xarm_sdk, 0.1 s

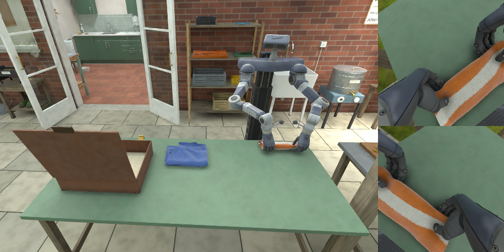R 585 -97 831, -49 16 -86, 87 15 -47, 24, tips 16 27 124, 21 66 125, 4 66 126, -12 65 121, -27 67 109. L 587 80 833, -49 -15 -86, -87 16 46, 23, tips 17 -28 124, 21 -66 126, 4 -66 125, -13 -65 122, -28 -67 109. Base. Camera 1811 -606 1744, -85 -5 -52, -5 100 -2
right.set_servo_cartesian([585.5, -96.8, 831.4, -151.6, -12.1, 93.1])
right.set_gripper_position(215)
right.move_thumb(15.9, 26.7, 124.0)
right.move_index(21.2, 65.8, 125.1)
right.move_middle(3.9, 66.2, 125.6)
right.move_ring(-12.3, 65.1, 121.4)
right.move_little(-27.4, 67.0, 109.2)
left.set_servo_cartesian([586.9, 80.0, 832.5, 151.7, -12.1, -94.2])
left.set_gripper_position(204)
left.move_thumb(16.5, -27.8, 124.4)
left.move_index(21.1, -65.8, 125.7)
left.move_middle(3.7, -65.9, 125.3)
left.move_ring(-12.5, -65.0, 121.7)
left.move_little(-27.6, -66.7, 109.2)
base.move(0.0, 0.0, 0.0)

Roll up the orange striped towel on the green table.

right.set_servo_cartesian([587.6, -99.0, 831.5, -153.1, -11.9, 93.4])
right.set_gripper_position(264)
right.move_thumb(12.9, 22.7, 123.0)
right.move_index(21.2, 69.8, 125.1)
right.move_middle(3.9, 70.2, 124.6)
right.move_ring(-12.3, 70.1, 121.4)
right.move_little(-27.4, 72.0, 109.2)
left.set_servo_cartesian([588.6, 81.9, 831.7, 152.6, -11.9, -94.2])
left.set_gripper_position(275)
left.move_thumb(13.6, -21.8, 124.4)
left.move_index(21.1, -71.8, 124.7)
left.move_middle(3.7, -69.9, 125.3)
left.move_ring(-12.5, -70.0, 121.7)
left.move_little(-27.6, -71.7, 109.2)
